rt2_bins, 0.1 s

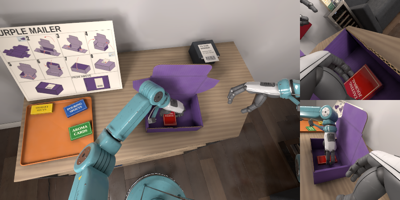R 461 -260 162, -29 31 -91, 72 69 0, 42, tips 16 18 124, 21 75 125, 4 75 125. L 484 -31 20, 0 0 -100, 2 100 0, 54, tips 15 -7 124, 21 -76 125, 4 -76 125. Base. Camera 261 140 694, 40 -11 -91, -8 -99 8

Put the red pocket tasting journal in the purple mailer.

0 128 128 128 128 128 128 143 128 128 128 128 128 128 128 128 128 128 128 128 128 128 128 109 128 130 128 128 126 128 128 127 128 128 128 128
